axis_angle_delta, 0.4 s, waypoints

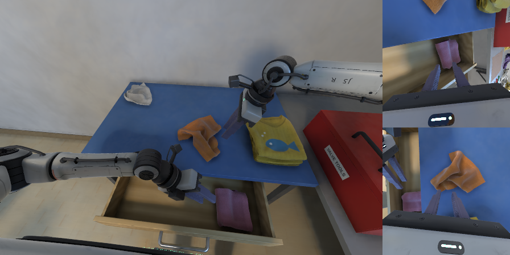R 508 -88 902, 5 30 -95, 98 -17 0, 35. L 299 -29 781, -4 -62 -78, -5 -78 63, 40. Base. Head 6 49. Camera 148 8 1319, 66 7 -75, 10 -99 0

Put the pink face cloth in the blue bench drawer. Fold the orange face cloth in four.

right position: -0.4 0.0 -0.3; rotation: 0.15 0.02 -0.99 3.1
left position: 1.8 3.9 4.0; rotation: 0.64 -0.29 -0.71 13.6; gripper: 3.7
head: -0.1 0.0
